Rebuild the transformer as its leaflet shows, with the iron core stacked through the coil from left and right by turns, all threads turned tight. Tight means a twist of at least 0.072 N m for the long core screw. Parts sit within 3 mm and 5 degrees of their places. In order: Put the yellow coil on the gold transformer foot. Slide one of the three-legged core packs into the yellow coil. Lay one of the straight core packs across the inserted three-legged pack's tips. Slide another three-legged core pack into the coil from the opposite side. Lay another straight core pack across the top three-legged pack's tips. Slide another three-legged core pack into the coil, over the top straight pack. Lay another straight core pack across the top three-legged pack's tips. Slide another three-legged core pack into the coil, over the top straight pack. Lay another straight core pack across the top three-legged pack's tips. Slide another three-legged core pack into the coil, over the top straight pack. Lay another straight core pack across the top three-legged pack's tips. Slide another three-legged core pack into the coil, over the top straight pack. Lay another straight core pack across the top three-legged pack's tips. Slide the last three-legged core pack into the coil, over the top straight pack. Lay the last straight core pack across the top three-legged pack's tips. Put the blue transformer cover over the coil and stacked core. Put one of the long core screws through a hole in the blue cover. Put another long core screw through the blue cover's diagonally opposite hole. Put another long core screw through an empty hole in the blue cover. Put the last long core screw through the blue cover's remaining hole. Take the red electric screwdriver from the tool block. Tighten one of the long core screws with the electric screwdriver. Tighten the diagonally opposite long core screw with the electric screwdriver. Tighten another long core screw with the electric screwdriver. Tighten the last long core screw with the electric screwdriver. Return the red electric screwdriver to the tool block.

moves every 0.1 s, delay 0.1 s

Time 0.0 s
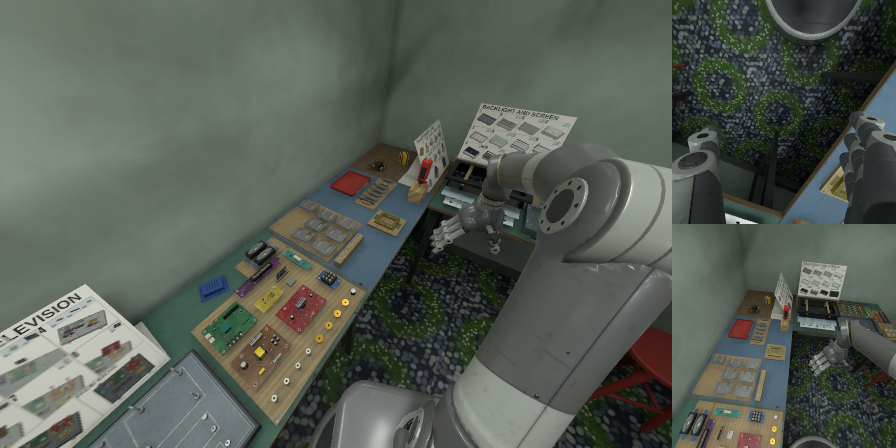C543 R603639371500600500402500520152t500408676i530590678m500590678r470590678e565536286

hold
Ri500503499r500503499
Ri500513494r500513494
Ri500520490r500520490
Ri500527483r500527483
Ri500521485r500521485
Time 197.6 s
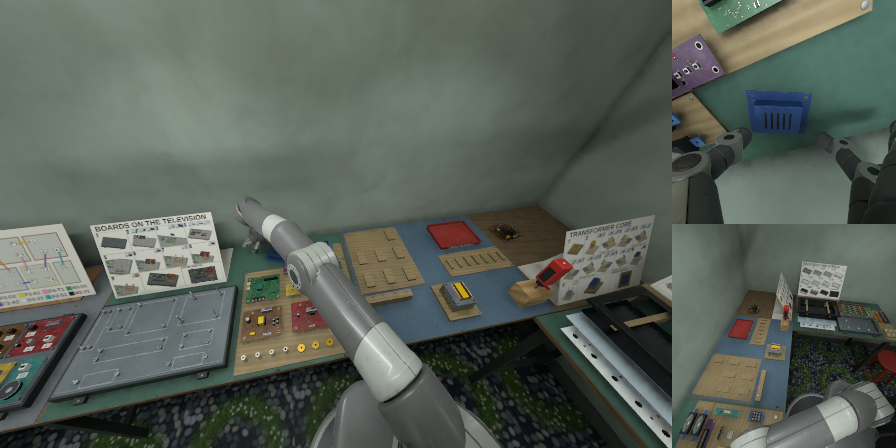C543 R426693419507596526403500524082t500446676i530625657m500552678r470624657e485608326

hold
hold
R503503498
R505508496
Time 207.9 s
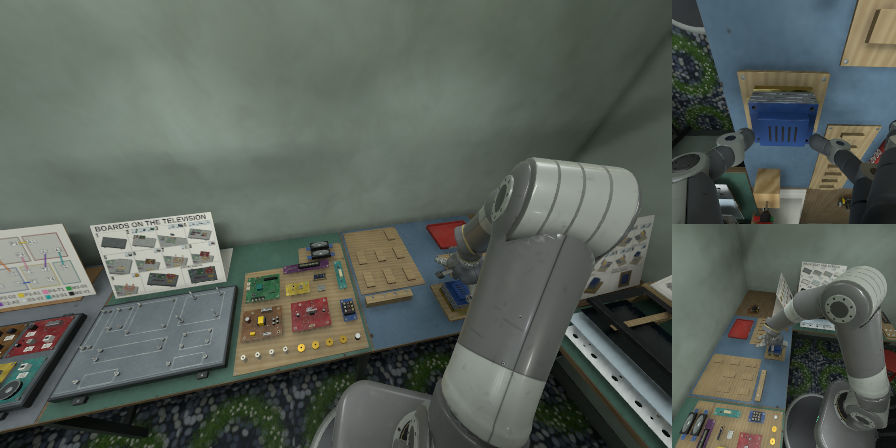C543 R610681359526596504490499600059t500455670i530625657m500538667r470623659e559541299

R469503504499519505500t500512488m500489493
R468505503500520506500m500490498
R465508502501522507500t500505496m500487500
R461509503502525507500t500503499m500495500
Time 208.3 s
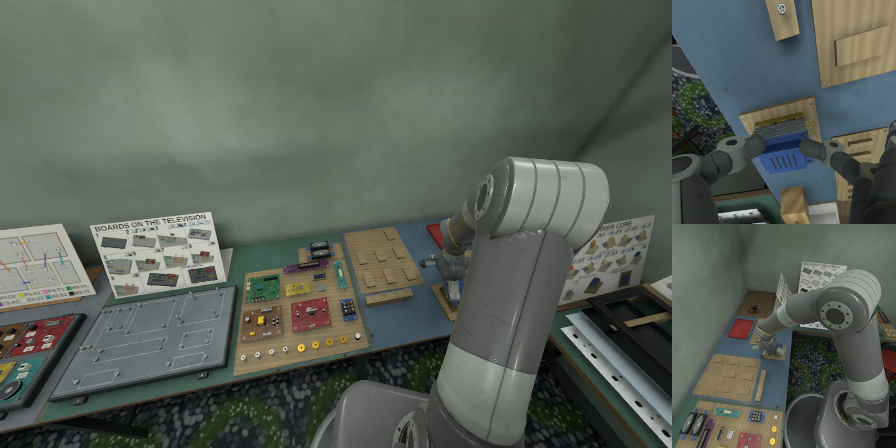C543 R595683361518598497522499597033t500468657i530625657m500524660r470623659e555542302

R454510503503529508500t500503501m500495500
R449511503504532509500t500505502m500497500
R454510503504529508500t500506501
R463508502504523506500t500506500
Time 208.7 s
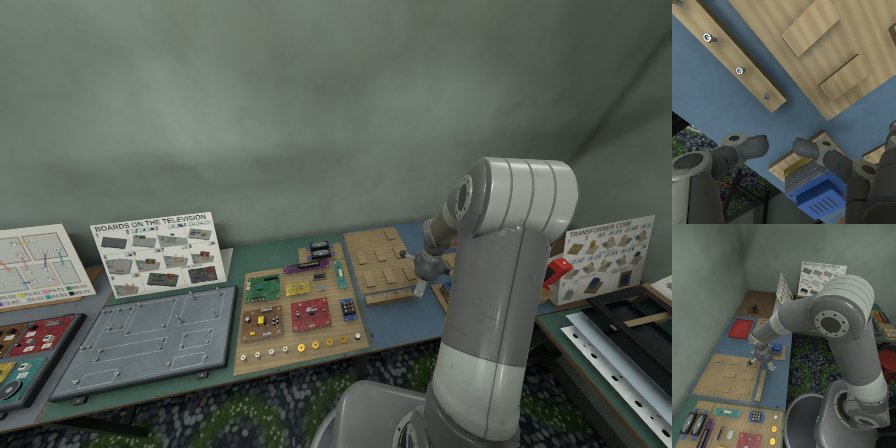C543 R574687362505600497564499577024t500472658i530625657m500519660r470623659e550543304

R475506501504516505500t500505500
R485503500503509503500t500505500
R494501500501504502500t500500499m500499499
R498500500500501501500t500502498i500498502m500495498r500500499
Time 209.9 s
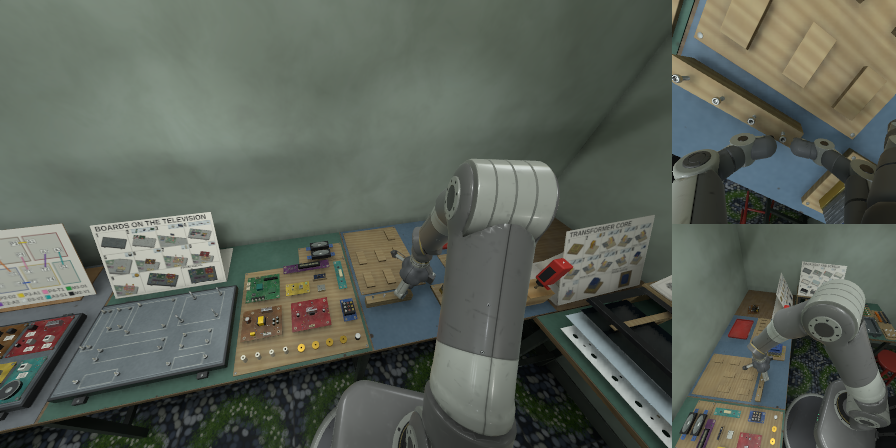C543 R567694363500600500576500565015t500479658i530624657m500518660r470624657e549545307

R500501500
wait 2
Rt500506499m500495500
hold
Rt500505500m500495500
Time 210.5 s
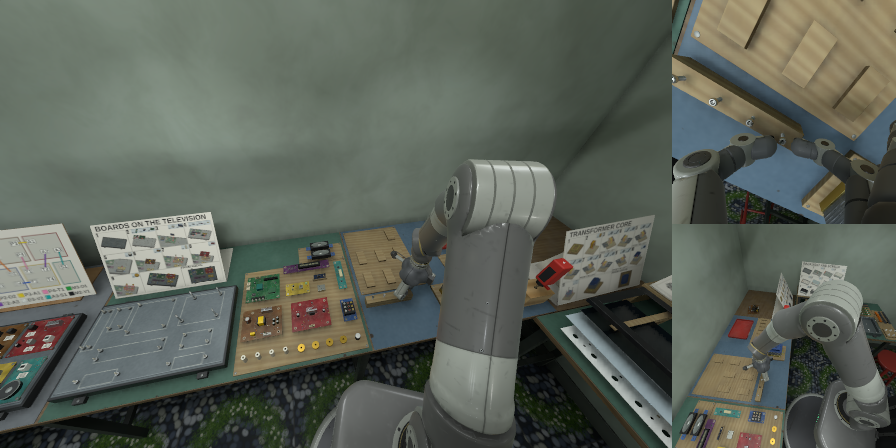C543 R567694363500600500576500565011t500482658i530625657m500516660r470624657e549545307

Rt500503500m500495500
Rt500503500m500495500
Rt500504500m500495500
Rt500504500m500499500
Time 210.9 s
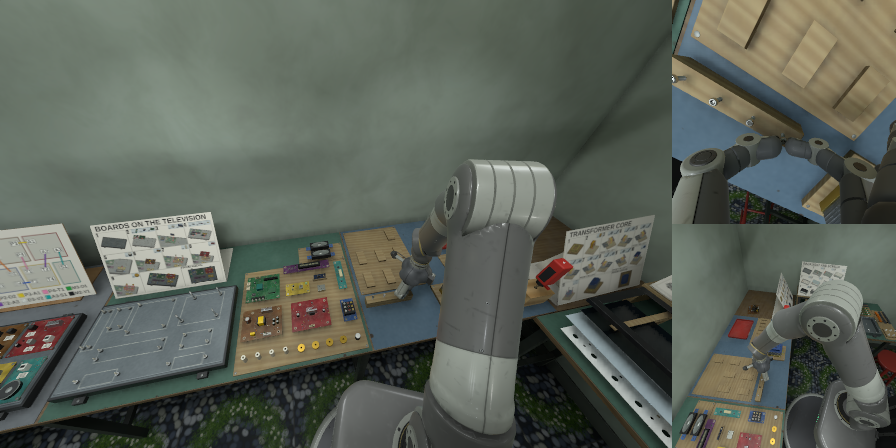C543 R567694363500600500576500565002t500486658i530625657m500511660r470624657e549545307

Rt500500499i500499501m500497498r500499501
Rt500501497i500493506m500494496r500493506
Rt500501498
Rt500503498i500492506r500492506
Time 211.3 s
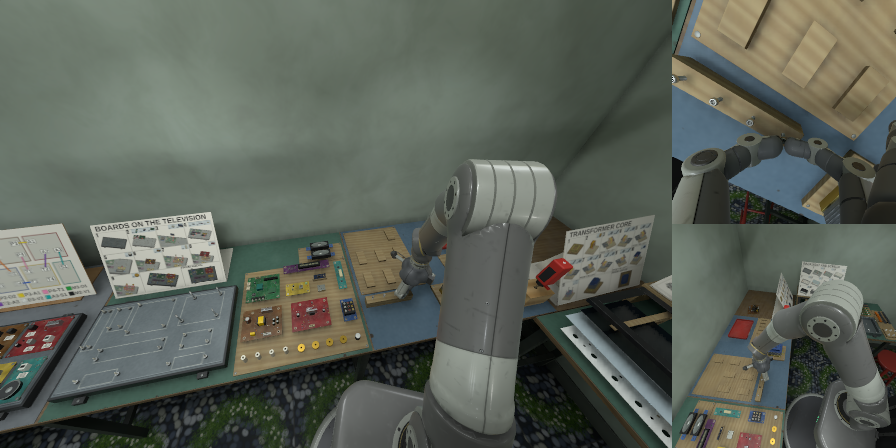C543 R567694363500600500576500565001t500485658i530621660m500510660r470621660e549545307

Ri500492506m500495498r500492506
Ri500492506r500492506
Ri500492505r500492505
Ri500492505r500492505
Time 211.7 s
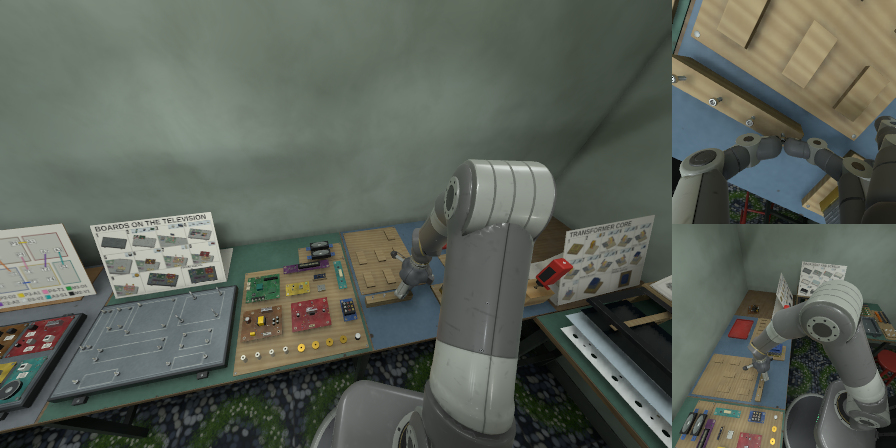C543 R567694363500600500576500565001t500485658i530612667m500510660r470611668e549545307

R500498500i500493504r500493504
R500495500i500493504r500493504
R500490499
R500485499
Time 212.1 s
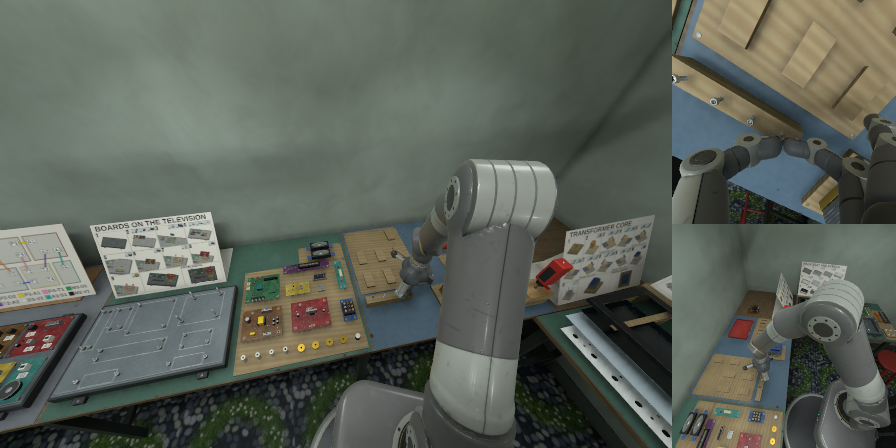C543 R567693363500600500576500565001t500485658i530602673m500510660r470602673e549544306

R500482500
R500482500
R503483501500502500500
R509485501500506500500
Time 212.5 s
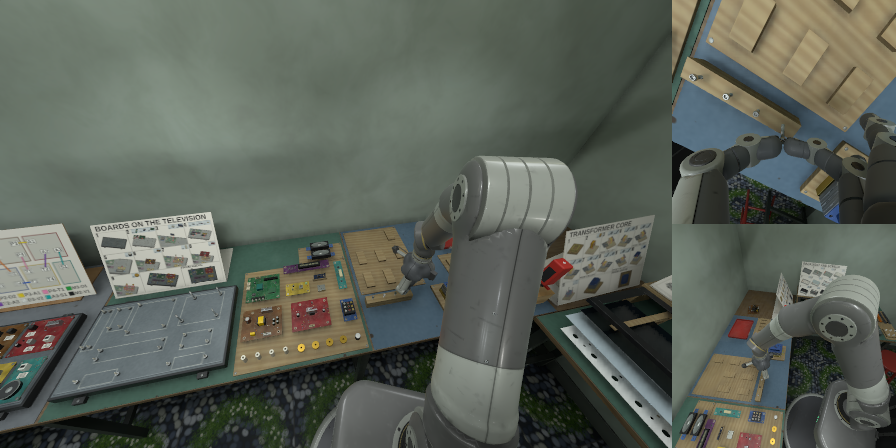C543 R567685362500600500576500565001t500485658i530601673m500510660r470601674e548540301

R517487503500511500500
R526488504499517500500
R531488504499521500500
R532489504500522500500
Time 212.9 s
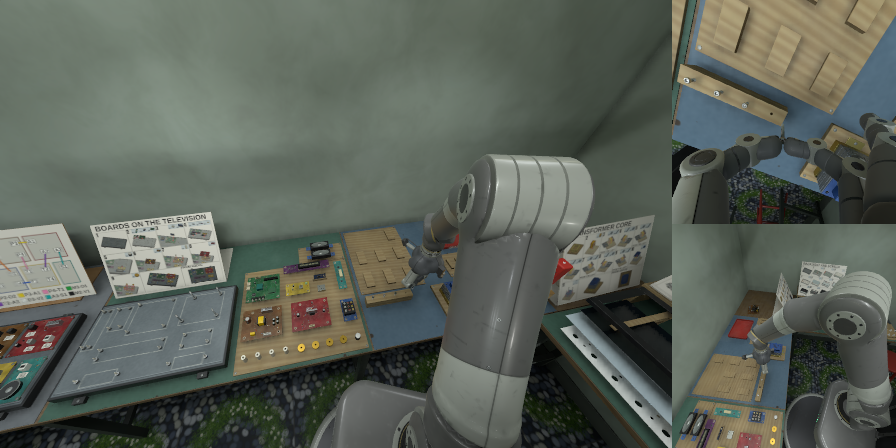C543 R576679364500600500588500547001t500485658i530601673m500510660r470601674e549540300

R537488505500525500500
R546486507500531500500
R554484508500536500500
R557483508500539499500
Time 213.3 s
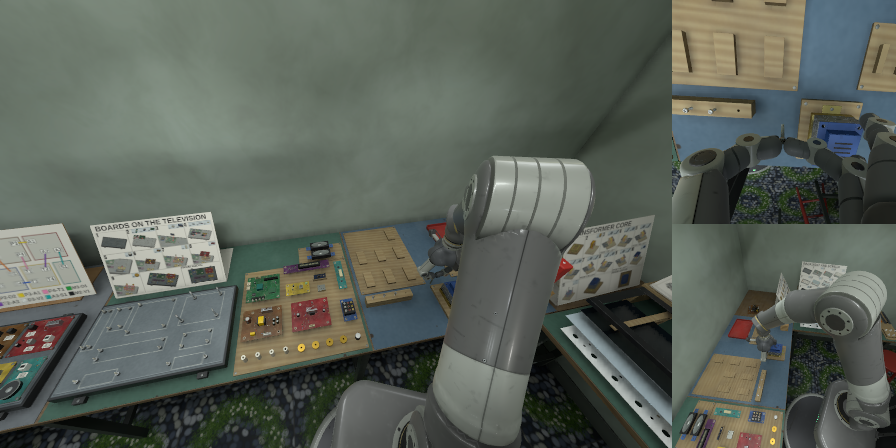C543 R594673366500600500600500505001t500485658i530601673m500510660r470601674e554542303

R554484507500537499500
R547486506500532500500
R536489505501524500500
R523493503501515499500
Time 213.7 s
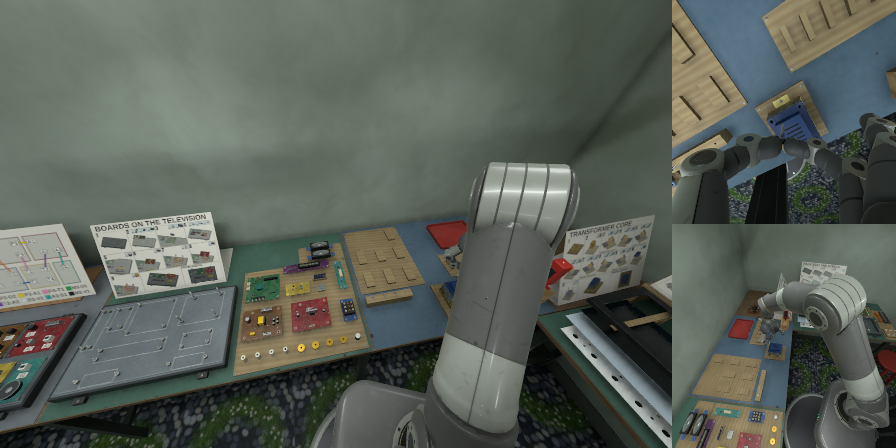C543 R617666369499600500588500453001t500485658i530601673m500510660r470601674e559547308

R512496502500508499500
hold
hold
hold
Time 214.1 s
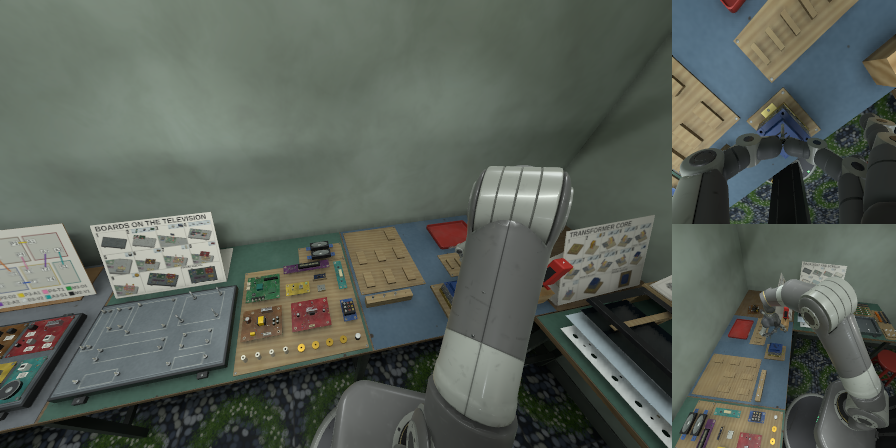C543 R622665370500600500582500443001t500485658i530601673m500510660r470601674e559548309

hold
R500508500
R500516500499500500500
R500523501498500500500
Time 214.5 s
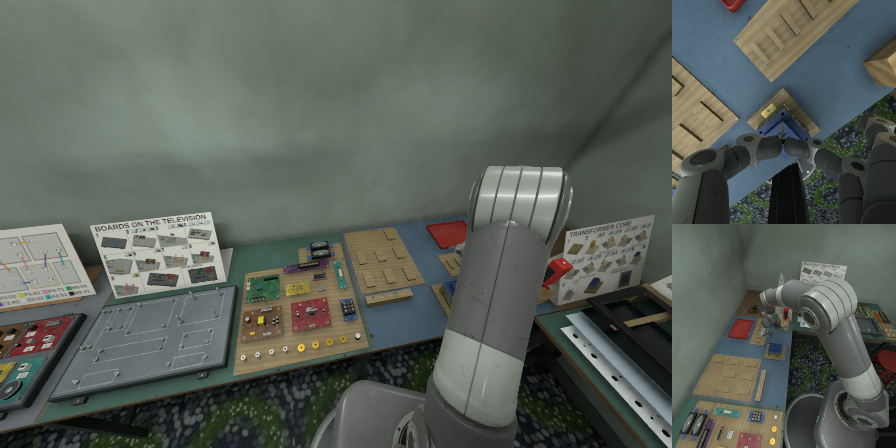C543 R622667370500600500583500444001t500485658i530601673m500510660r470601674e560550311

R500525501498500500500
R500522500
R500516500
R500511500
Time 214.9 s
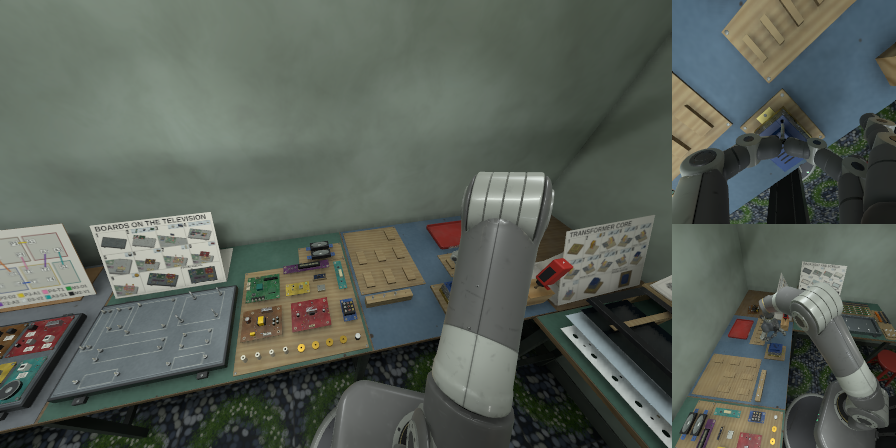C543 R622677370500600497583499444001t500485658i530601673m500510660r470601674e561554315

R500508500
R500504499
hold
hold
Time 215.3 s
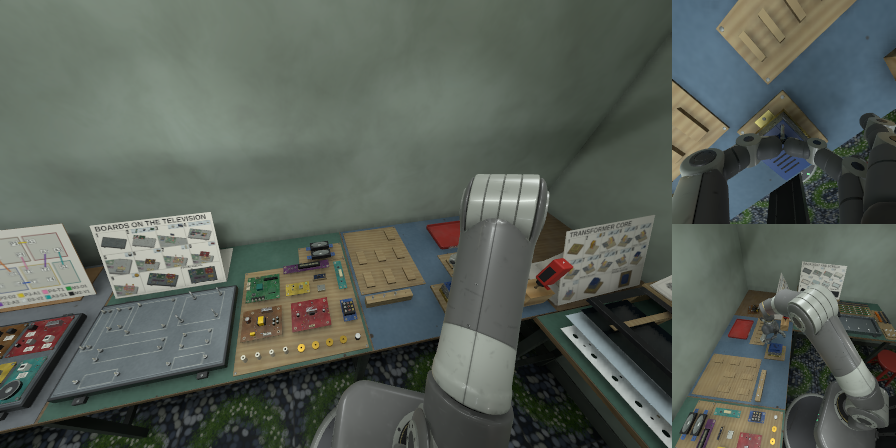C543 R622680370500600497583498444001t500485658i530601673m500510660r470601674e562555316

R500500501
hold
R500503500
R500505500
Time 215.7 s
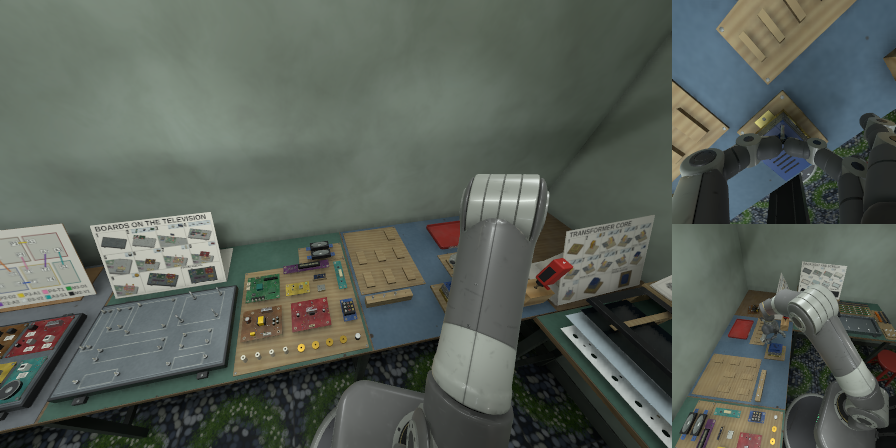C543 R622680370500600497583498444001t500485658i530601673m500510660r470601674e562555316

R501505500
R501504500
R500503500
hold
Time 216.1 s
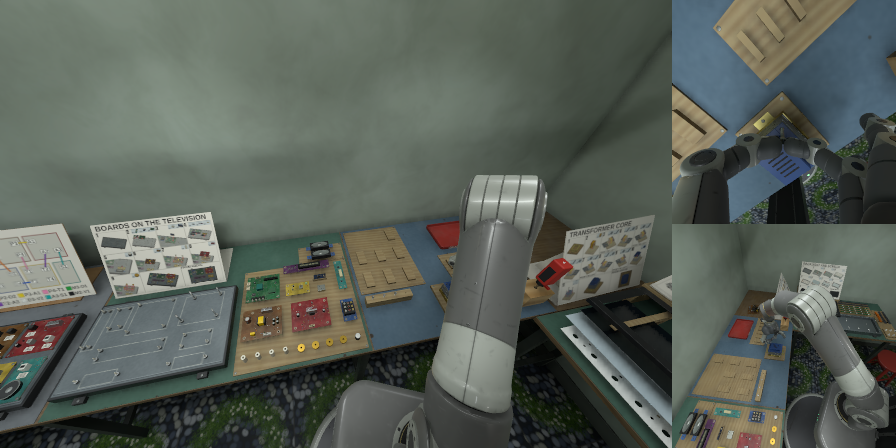C543 R622683370500600497583499444001t500485658i530601673m500510660r470601674e563556317

hold
hold
R500503500499500501500
R500507500
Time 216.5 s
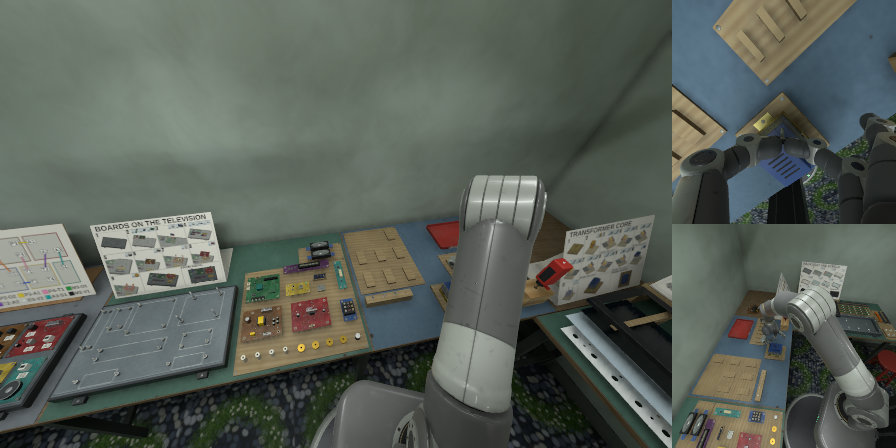C543 R622683370500600497583499444001t500485658i530601673m500510660r470601674e563557318

R500508500
R499506500
hold
R500501500
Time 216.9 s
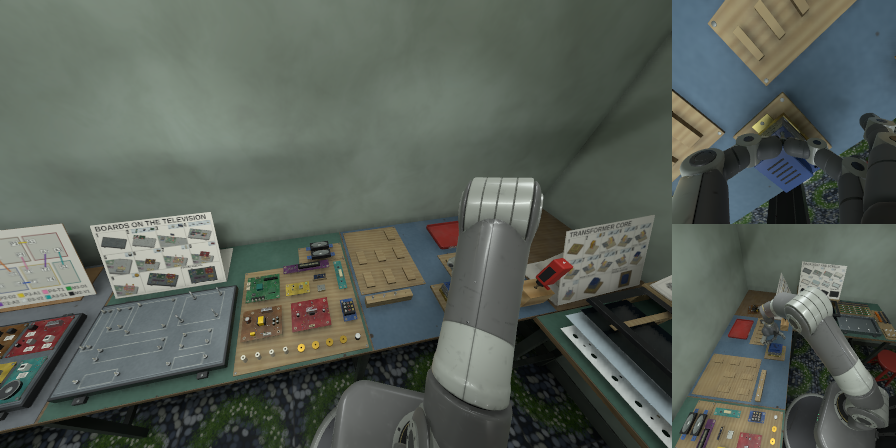C543 R622686370499600496583499444001t500485658i530601673m500510660r470601674e563558319

hold
hold
R500503500
R500507499
R500508499
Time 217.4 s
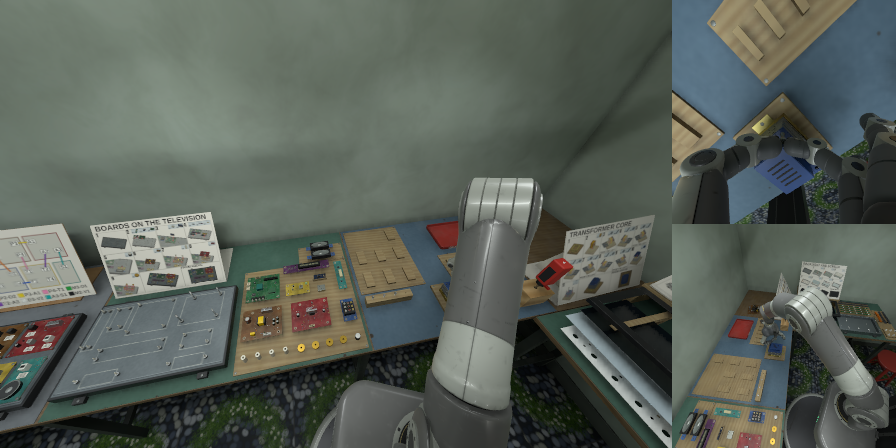C543 R622687370499600497583499444001t500485658i530601673m500510660r470601674e564559319

R500507500
hold
hold
Rt500503499m500496498
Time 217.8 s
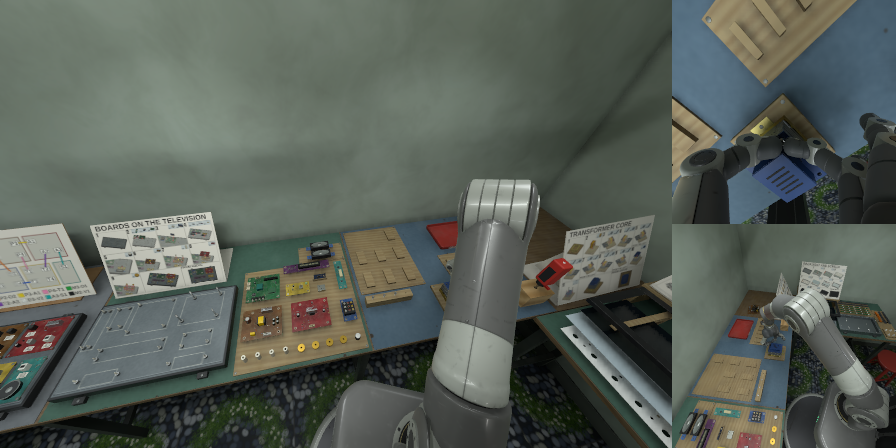C543 R622689370499600497583499444001t500485658i530601673m500510660r470601674e564560320

Rt500501499m500499499
R500500500t500499500m500501500
R500499500t500498500m500502500
R500492499t500496500m500504500
R496483499501497500500t500494500i500508496m500508500r500508495
R481477497501486500500t500496500i500515490r500516490
R465476495500473500500i500516489r500516489
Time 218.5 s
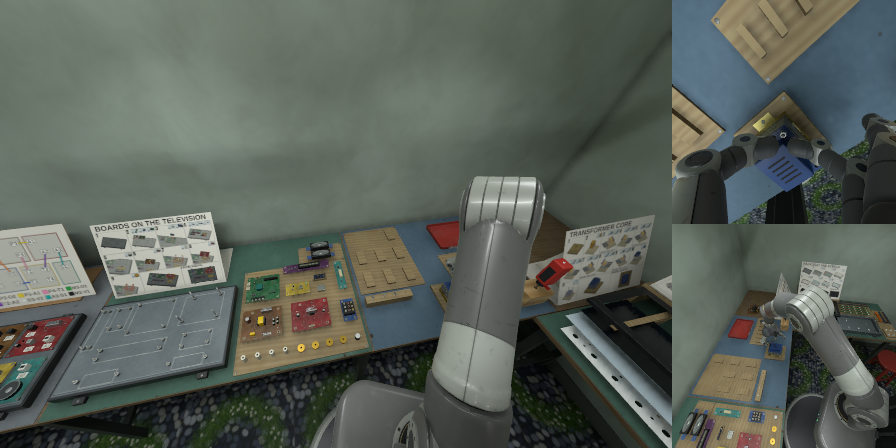C543 R618683369499600498588499452013t500480658i530608669m500517660r470608669e561555316

R453486493500463500500t500499500i500514490r500513490
R446497493500458500500i500510493r500509493
R443503492500455500500i500505495r500506495
R441505491500454501500i500502498r500504497
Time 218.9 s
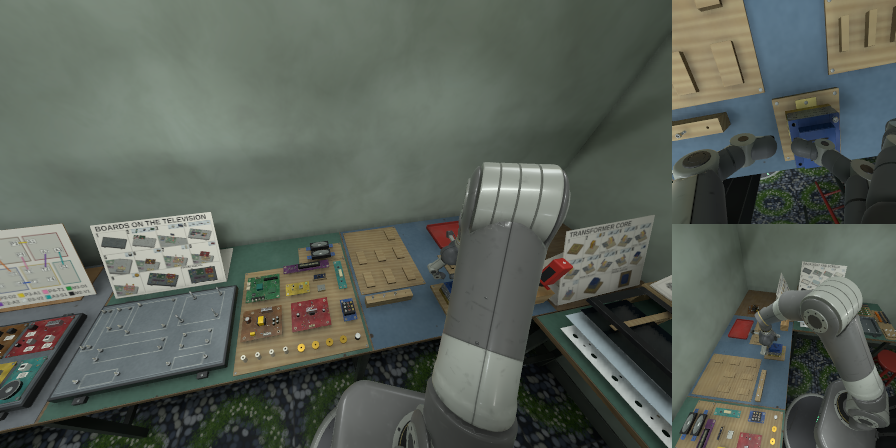C543 R598679367501600498600499504015t500480658i530623659m500518660r470622659e555546308

R442505491500455501500i500503497
R444505492500456501500
R448505492500459501500
R454507493500464501500i500505496
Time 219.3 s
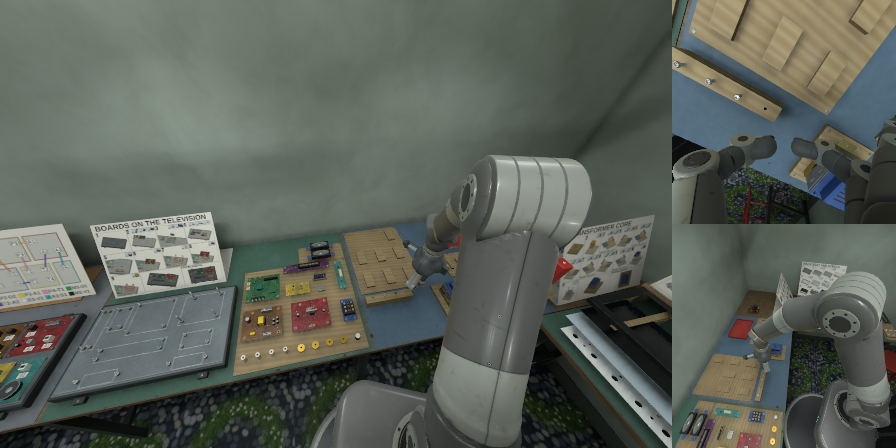C543 R570682363501600500568499573016t500479658i530622660m500518660r470625657e549540299

R461511494499470501500
R467514495499475501500i500502498
R479514497500484501500
R491512498500493501500
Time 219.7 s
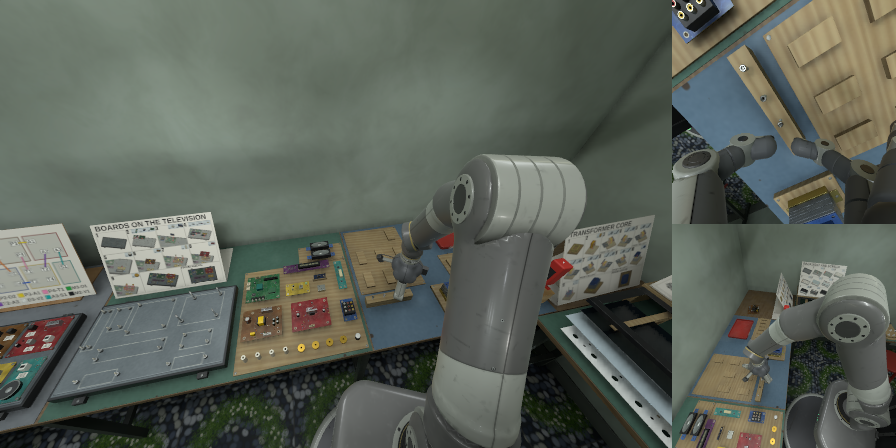C543 R556688361501600500535500594016t500479658i530625657m500518660r470625657e547540301

R498507500
hold
R500500500
hold
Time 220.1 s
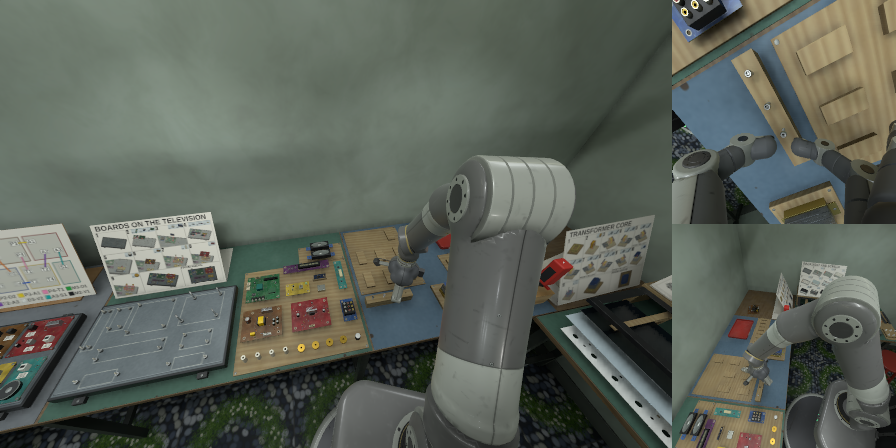C543 R555690361500600500533500594016t500479658i530625657m500518660r470624657e547541302

hold
R501505500
R501510499
R501512500
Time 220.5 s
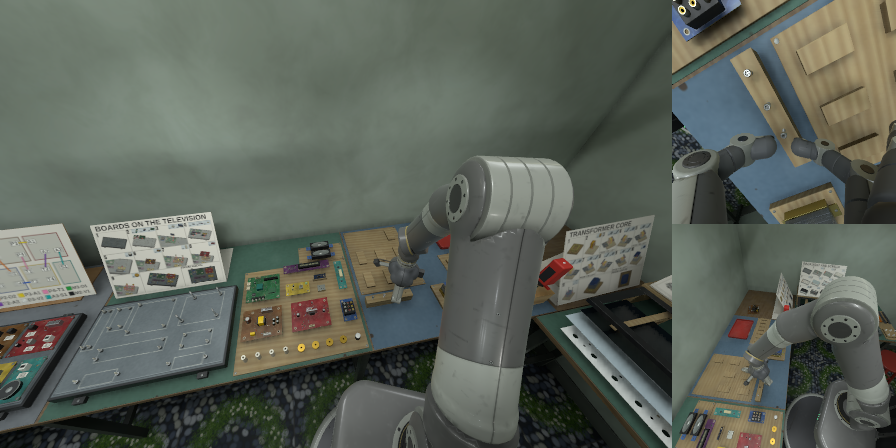C543 R555691361500600500534500594016t500479658i530625657m500518660r470624657e547542303

R501509500
R500505500
hold
R500500500
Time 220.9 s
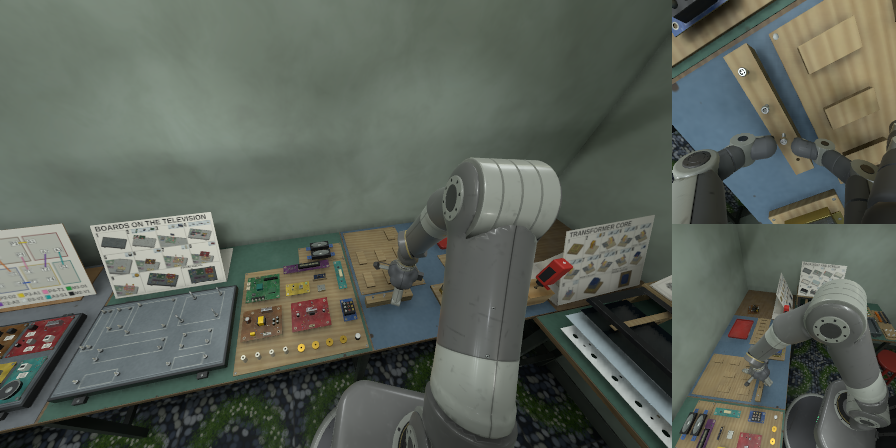C543 R555695360500600500534500594016t500479658i530625657m500518660r470624657e548544306

hold
Rt500504500m500496500
Rt500505500m500495500
Rt500505500m500495500
Rt500504500m500495500
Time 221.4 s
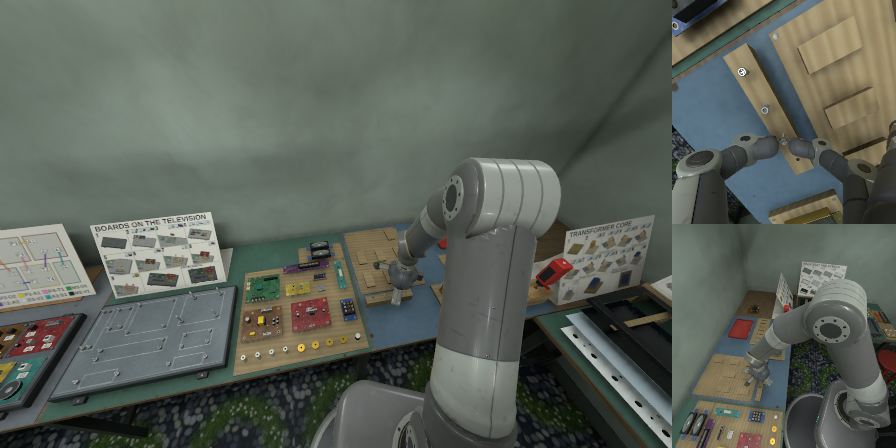C543 R555695360500600500534500594007t500483658i530625657m500514660r470624657e548544306

Rt500504500m500495500
Rm500495500
Rt500501500m500499500
Rt500501499i500499501m500497498r500499501
Rt500502498i500493506m500495497r500493506
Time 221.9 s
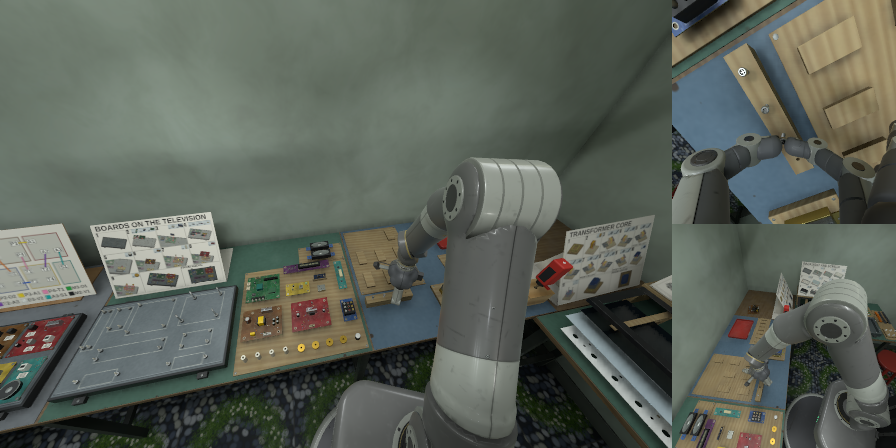C543 R555694361500600500534500594002t500486659i530625657m500511661r470624657e548543306

hold
Rt500503498i500492506m500495497r500492506
Ri500492506r500492506
Ri500492506r500492506
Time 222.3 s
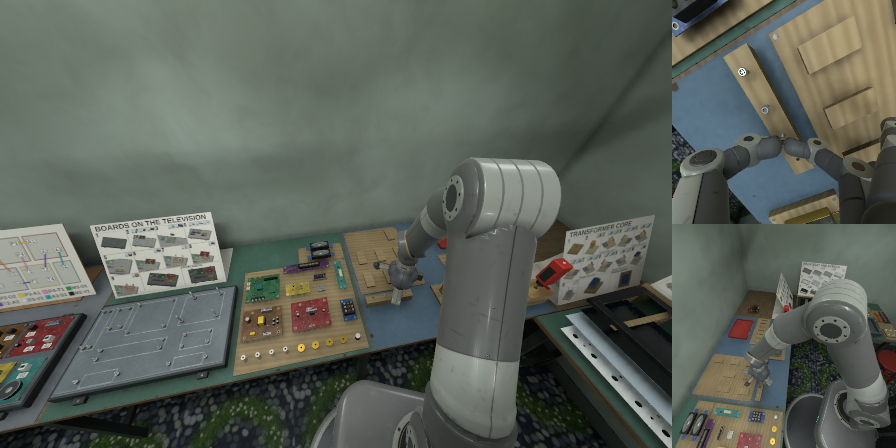C543 R555694360500600500534500594002t500485658i530617663m500510660r470617663e548544306

R500499500i500492505r500492505
R500496500i500493505r500493505
R500492500i500494504r500494504
R500487500
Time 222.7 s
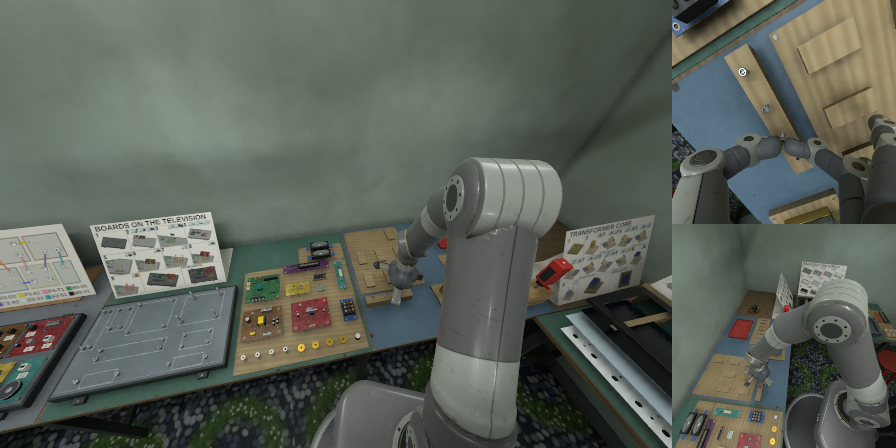C543 R555693360500600500534500594002t500485658i530607670m500510660r470607670e548543304

R500483500
R500482500
R501483500500499500500
R506485499500496500500
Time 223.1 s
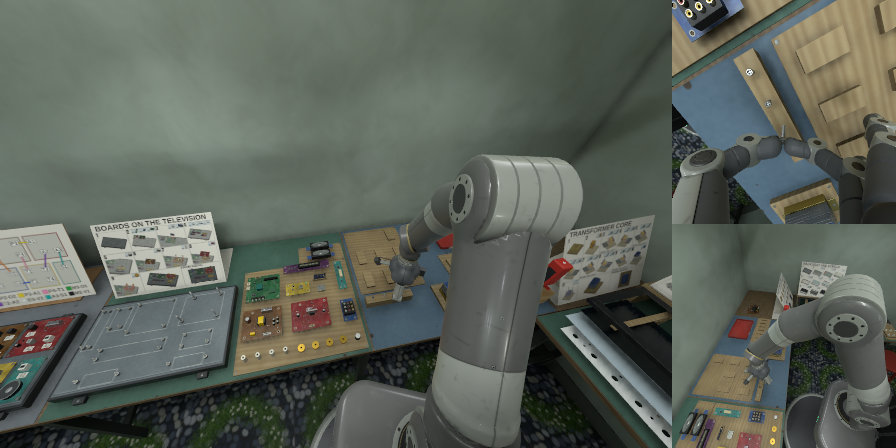C543 R555686361500600500533500594002t500485658i530604672m500510660r470604672e547539299

R513486497500491500500
R521487494500485500500
R528487493500481500500
R531488493499479500500
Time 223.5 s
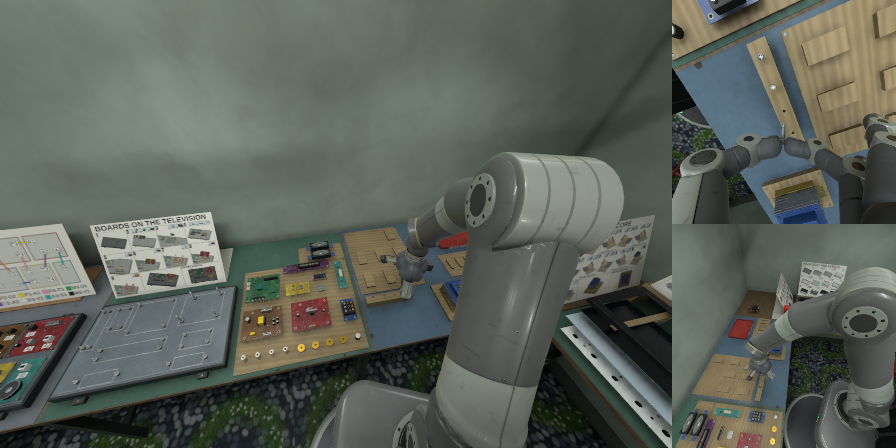C543 R563680359500600501516499599002t500485658i530604672m500510660r470604672e551536293

R534489493499477500500
R540487491500473500500
R546485489500468500500
R549485488499466500500
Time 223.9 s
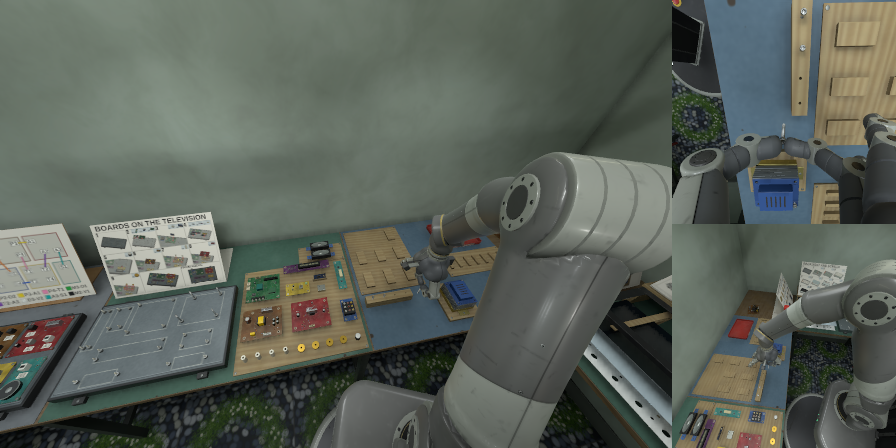C543 R579674355500600501476499597002t500485658i530604672m500510660r470604672e559535287

R549486489499466500500
R547486490500467500500
R543487490500470500500
R534489492500476499500
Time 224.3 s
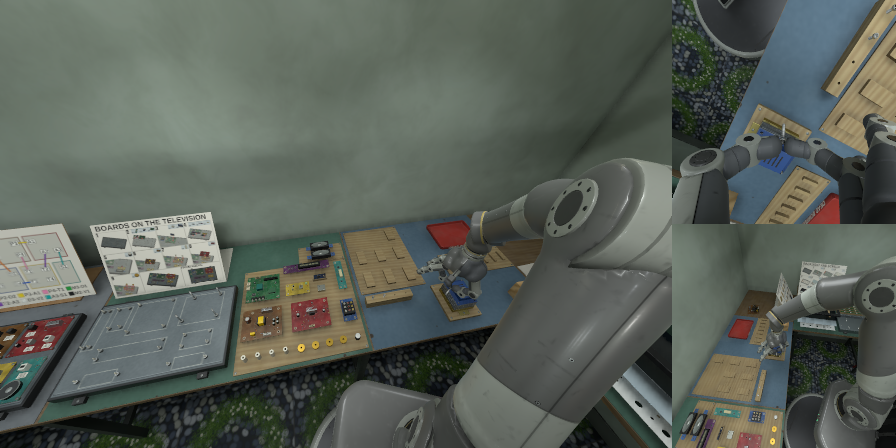C543 R600667350499600500431499573002t500485658i530604672m500510660r470604672e567535282

R522493495500485499500
R511496497499492499500
R504499499
R501500500500500500500
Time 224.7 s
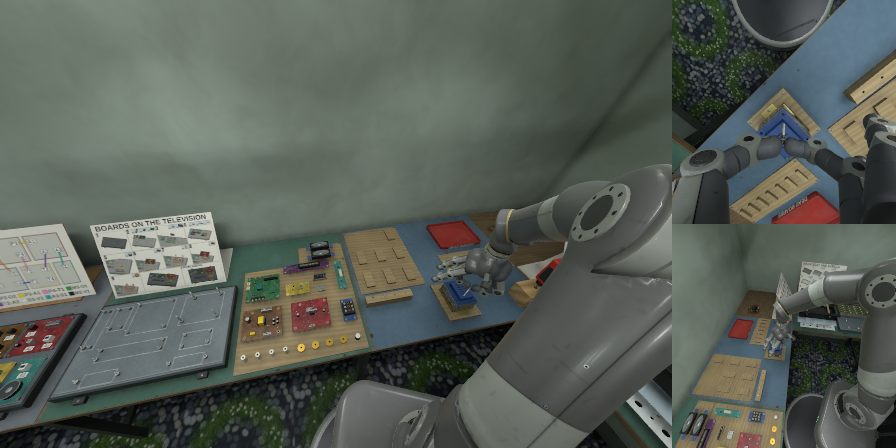C543 R609665348500600500418500557002t500485658i530604672m500510660r470604672e569535281

hold
hold
R500508501499500499500
R500517502499500498500
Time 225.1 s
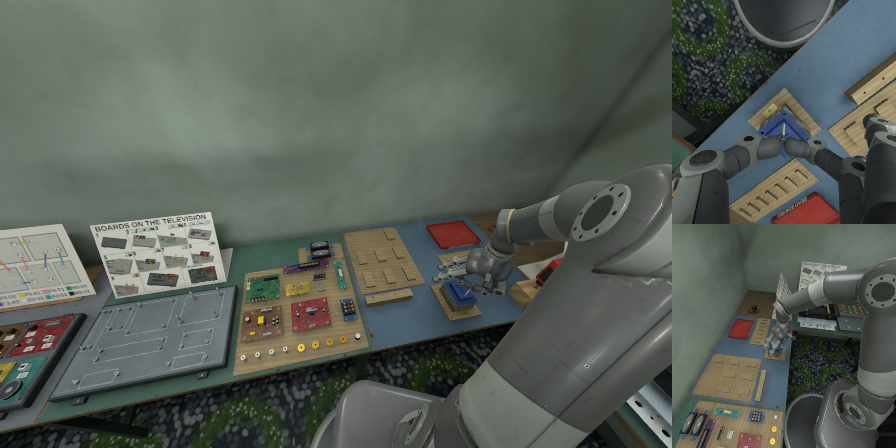C543 R609665348500600500418500557002t500485658i530604672m500510660r470604672e569535282

R499523503498500498500
R499524502
R500522501
R500517500500500499500
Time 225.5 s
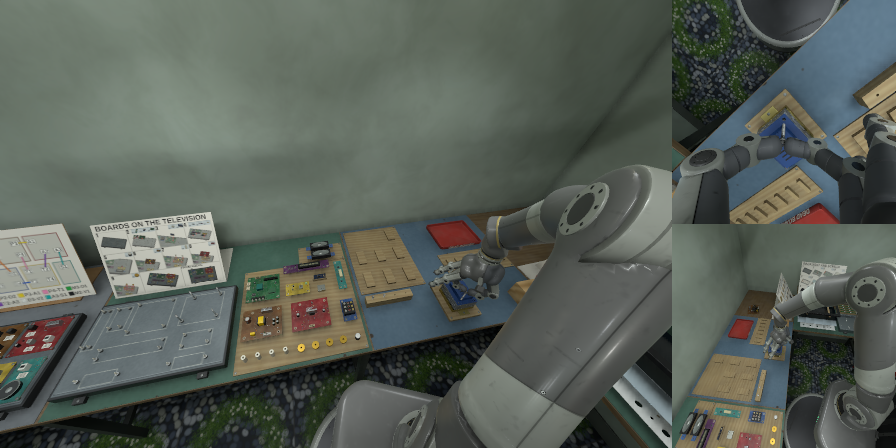C543 R609674348502600497418503557002t500485658i530604672m500510660r470604672e572538287

R499511500
R499508500
hold
hold
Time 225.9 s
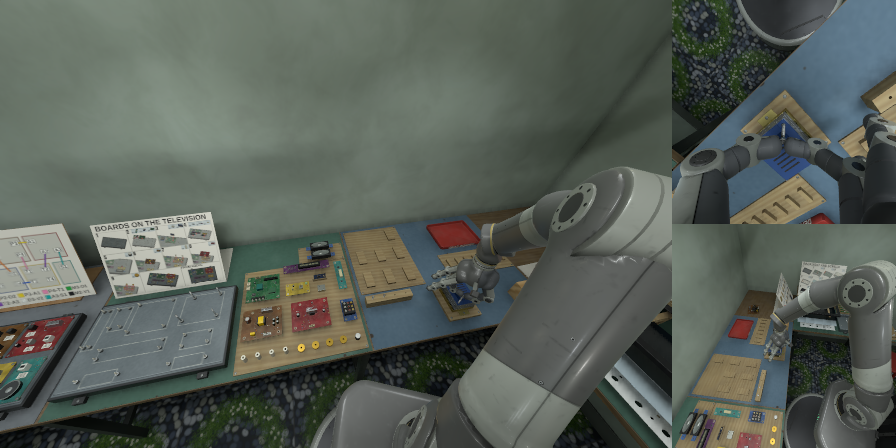C543 R609680348503600497418504557002t500485658i530604672m500510660r470604672e574540290

hold
R500500500
hold
R500503500
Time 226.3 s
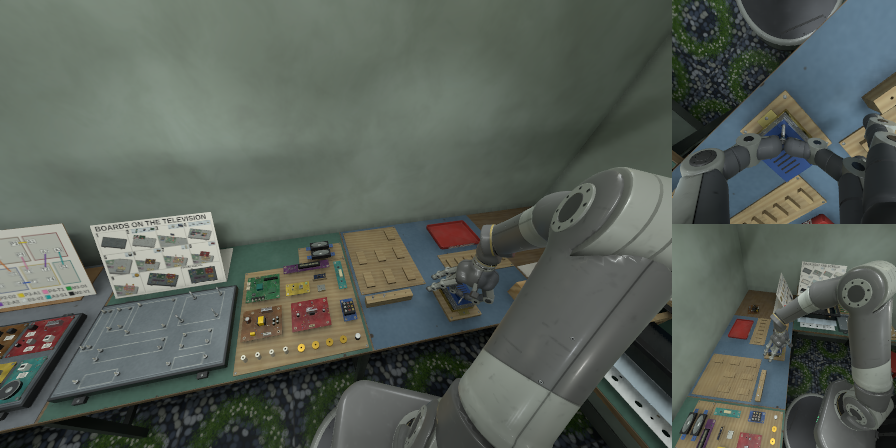C543 R609680349503600497418504557002t500485658i530604672m500510660r470604672e574540290

R500505500
R500506500
R500505500
hold
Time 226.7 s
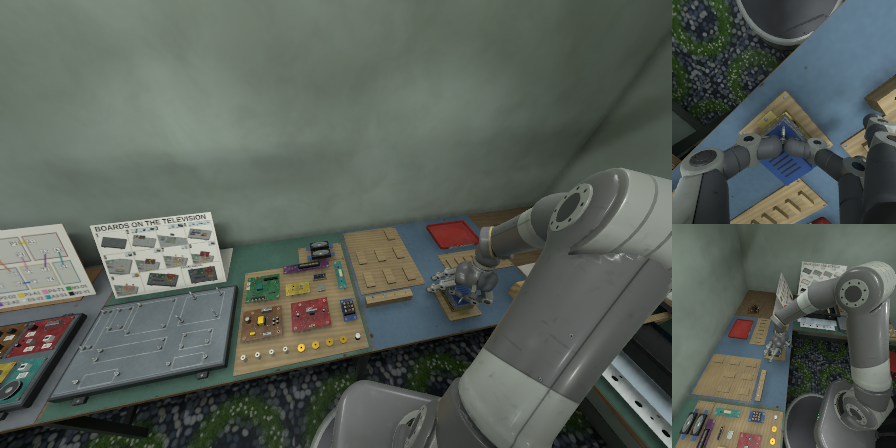C543 R609682349503600497418504557002t500485658i530604672m500510660r470604672e574541291

hold
hold
R499504500
R499507500
R500508500
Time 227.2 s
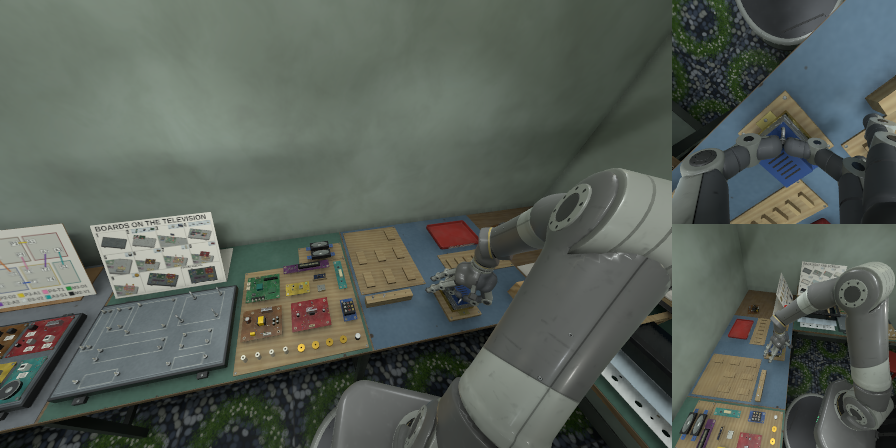C543 R609684349503600497418504557002t500485658i530604672m500510660r470604672e575542292

R500506499500500501500
R500503499
R500501500
hold
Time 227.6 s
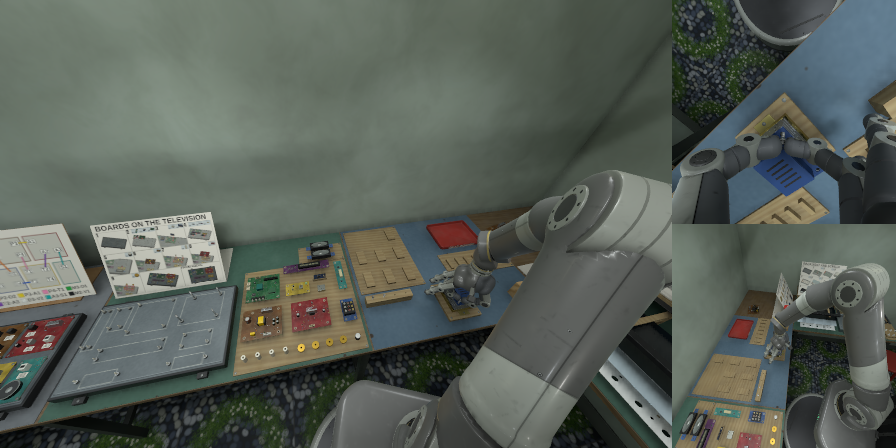C543 R609686348502600497418503557002t500485658i530604672m500510660r470604672e576543293

hold
R500503500
R500507500
R500508500
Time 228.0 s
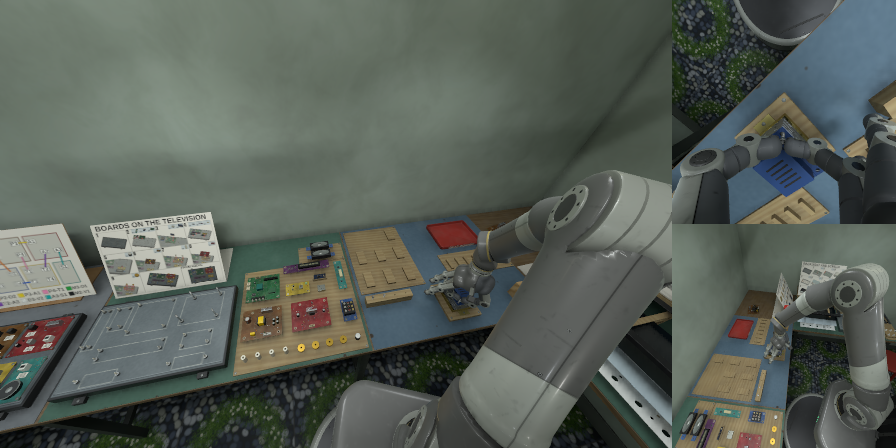C543 R609687349502600497418503557001t500485658i530604672m500510660r470604672e577544294

R501506500
R500503500
hold
hold
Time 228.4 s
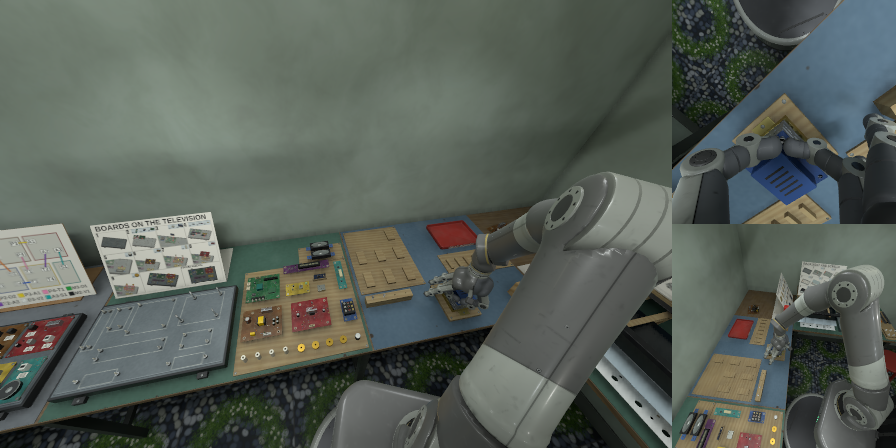C543 R609689348502600497418503557001t500485658i530604672m500510659r470604672e577544295

R500500500t500502499m500498499
Rt500500501m500499500
Rt500498500m500502500
R499499500t500497500m500503500
R497494501500502500500t500495500m500505500
R492489501500505500500t500495500i500506496m500507500r500506496
R481490503500513500500i500513491r500513491
